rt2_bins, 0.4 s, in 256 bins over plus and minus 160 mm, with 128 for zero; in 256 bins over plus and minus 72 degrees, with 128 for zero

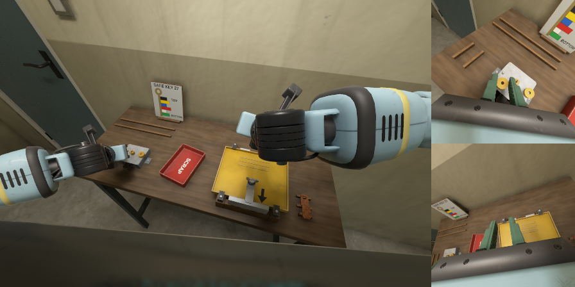R 461 -78 1101, 76 0 -65, -16 -97 -19, 26. L 486 394 920, 67 23 -71, 32 -95 -1, 24. Base. Camera 116 6 1421, 66 5 -75, 7 -100 0

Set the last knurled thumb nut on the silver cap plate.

0 128 128 128 128 128 128 195 138 132 127 128 128 128 255 128 128 128
